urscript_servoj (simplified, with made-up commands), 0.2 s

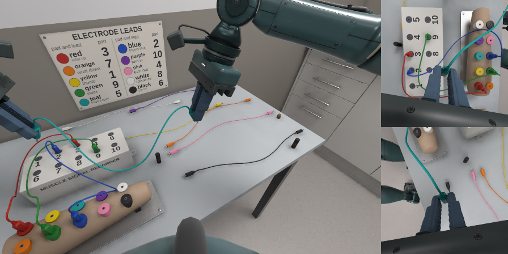R joints 102 26 -84 94 114 -86 -41, 424 -13 246, -12 30 -95, 92 38 1, 13. L joints 129 82 -109 114 114 -92 -39, 373 333 240, 8 -30 -95, -96 -29 1, 13. Torso joints 327. Base. Head 0 42. Camera 113 0 482, 74 0 -67, 0 -100 0
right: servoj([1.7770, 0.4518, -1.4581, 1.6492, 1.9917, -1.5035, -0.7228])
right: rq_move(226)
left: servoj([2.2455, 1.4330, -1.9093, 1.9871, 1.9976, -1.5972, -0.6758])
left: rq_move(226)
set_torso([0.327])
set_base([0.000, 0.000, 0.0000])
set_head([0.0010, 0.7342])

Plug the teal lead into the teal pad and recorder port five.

right: servoj([1.7198, 0.4342, -1.4003, 1.6655, 2.0380, -1.4011, -0.6816])
right: rq_move(255)
left: servoj([2.2117, 1.4828, -1.8998, 1.8141, 2.0895, -1.5857, -0.9186])
left: rq_move(255)
set_base([0.000, 0.000, 0.0002])
